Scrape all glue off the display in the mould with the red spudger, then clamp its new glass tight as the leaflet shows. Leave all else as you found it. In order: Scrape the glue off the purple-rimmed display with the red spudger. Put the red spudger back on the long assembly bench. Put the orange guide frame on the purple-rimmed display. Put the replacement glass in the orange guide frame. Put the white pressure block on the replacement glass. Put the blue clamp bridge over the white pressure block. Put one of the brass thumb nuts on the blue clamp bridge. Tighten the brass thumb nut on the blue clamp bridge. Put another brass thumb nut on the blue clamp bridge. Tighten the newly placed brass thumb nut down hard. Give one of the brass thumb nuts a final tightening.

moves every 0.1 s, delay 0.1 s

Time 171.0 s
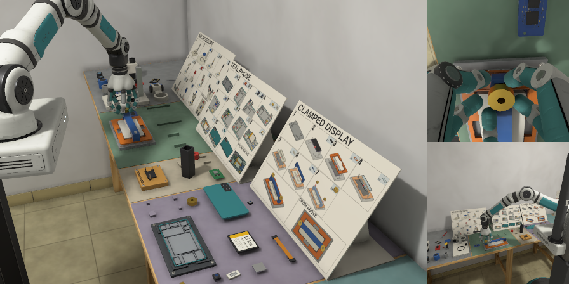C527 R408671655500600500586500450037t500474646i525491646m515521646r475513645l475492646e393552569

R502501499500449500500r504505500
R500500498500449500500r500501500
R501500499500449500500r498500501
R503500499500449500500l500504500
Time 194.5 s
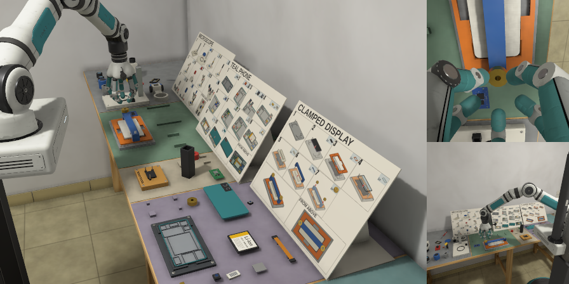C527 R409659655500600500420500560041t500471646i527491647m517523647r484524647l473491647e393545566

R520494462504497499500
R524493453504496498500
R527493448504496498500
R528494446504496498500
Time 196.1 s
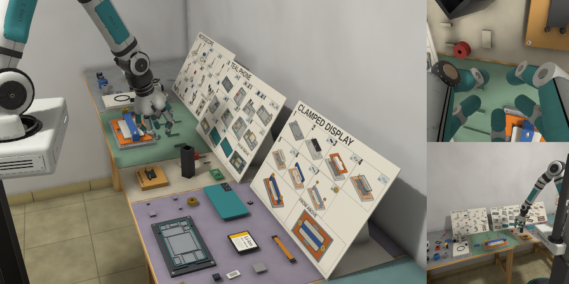C527 R457654568522595521416508553041t500471646i527491647m517523647r484524647l473491647e403509515

R524502458499503496500
R517501472499502497500
R514500479500501498500
R514499479500501498500
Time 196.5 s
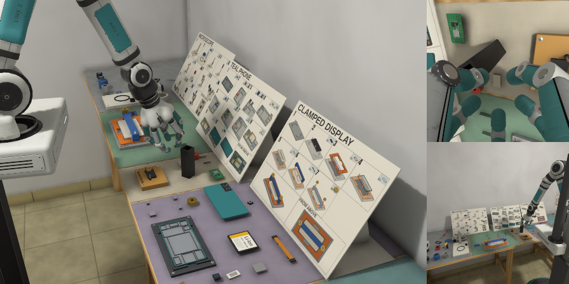C527 R466655551531593518419515557041t500471646i527491647m517523647r484524647l473491647e406508510

R514498480500501498500
R511499483500501499500
R508498489
R506497493
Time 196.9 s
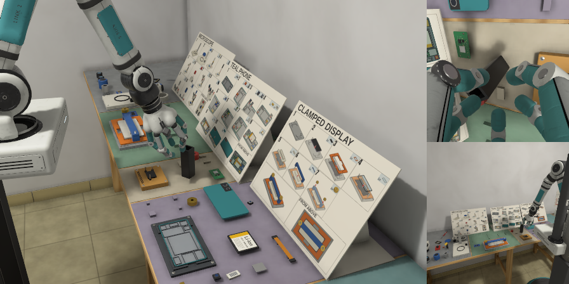C527 R469656545534592518421518558041t500471646i527491647m517523647r484524647l473491647e407509508

hold
hold
hold
R510495485500500500500
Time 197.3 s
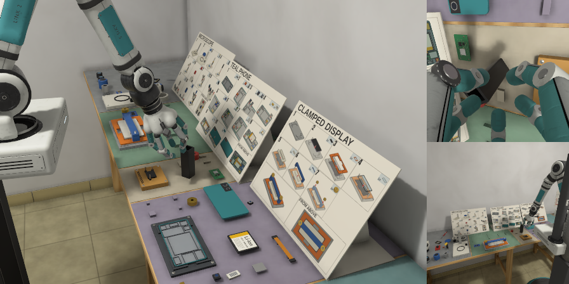C527 R469656544534592517421518558041t500471646i527491647m517523647r484524647l473491647e408509508

R514495477499501499500
R517495470500502499500
R518497465499502498500
R517502463499502497500
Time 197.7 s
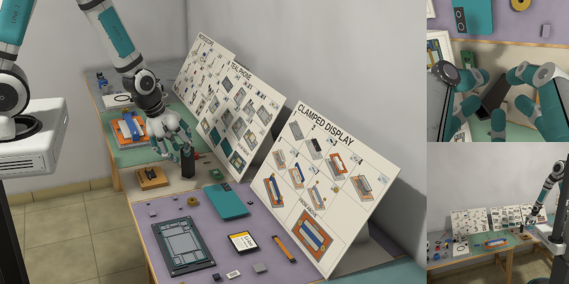C527 R474655535537592515423521560041t500471646i527491647m517523647r484524647l473491647e408508505

R518504464498503496500
R519505465497503496500
R518510465497503496500
R514515469499502497500
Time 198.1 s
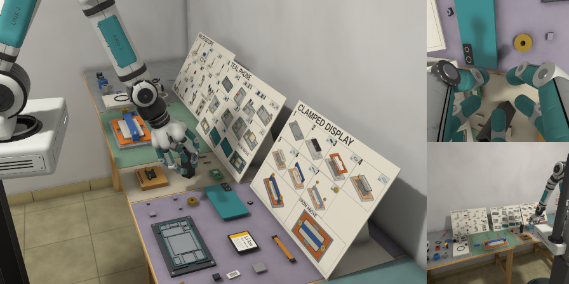C527 R480658522542590511426527562041t500471646i527491647m517523647r484524647l473491647e413510502

R509514477499502498500
R506508485499501498500
hold
R501502497
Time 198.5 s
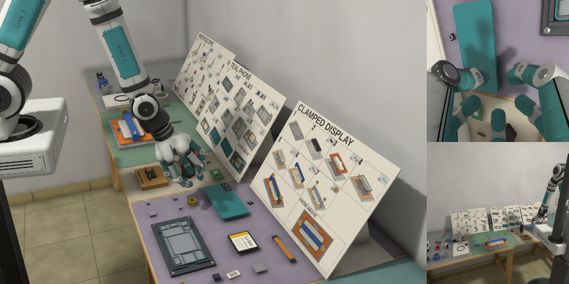C527 R484662514545589509428530563041t500471646i527491647m517523647r484524647l473491647e419513499

hold
hold
R502507496499500506500
R503513494498500512500
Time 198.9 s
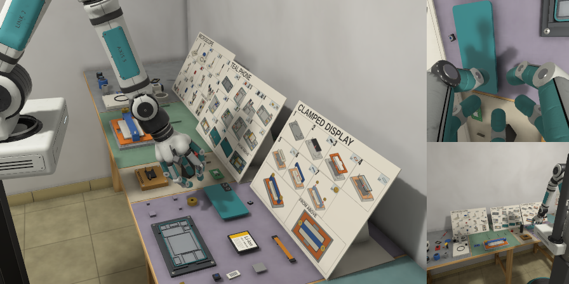C527 R483663514544589509428529563041t500471646i527491647m517523647r484524647l473491647e419513499

R504517497497500517500
R502521502497500521500
R502522500498500522500
R502522498497500520500
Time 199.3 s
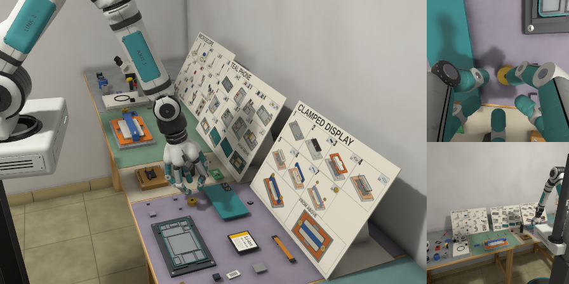C527 R483671515518598504422512562041t500471646i527491647m517523647r484524647l473491647e427518501

R502521499497500515500
R501520500498500508500
R501520500500500503500
R501519500
